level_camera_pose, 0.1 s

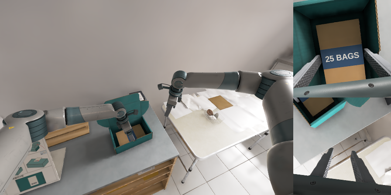R 136 538 528, -9 98 15, 30 -11 95, 49. L -110 688 457, 16 98 8, 44 0 -90, 119. Base. Camera 718, 0 63 78, 100 0 0
R534634382491598515530489595049 L473672364516598508544500410119 B500500500

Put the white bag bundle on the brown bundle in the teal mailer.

R534635382 L473670364
